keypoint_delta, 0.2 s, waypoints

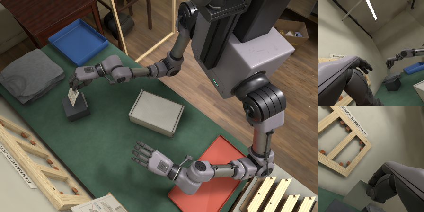R -381 850 495, -67 67 -32, -60 -74 -29, 0, tips 14 41 123, 21 51 125, 5 53 124, -11 49 120, -28 49 109. L -34 845 198, -63 59 50, 58 79 -19, 84, tips 15 3 124, 25 -96 126, 5 -96 125, -15 -96 122, -38 -94 107. Base. Camera 1047, 3 90 43, 100 -3 0

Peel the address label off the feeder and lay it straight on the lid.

R500500500t502513495i499488495m500495498r500500500l500500500 L500500500497497501503504499t500499500i500500500m500500500r500500500l500500501 B500500500
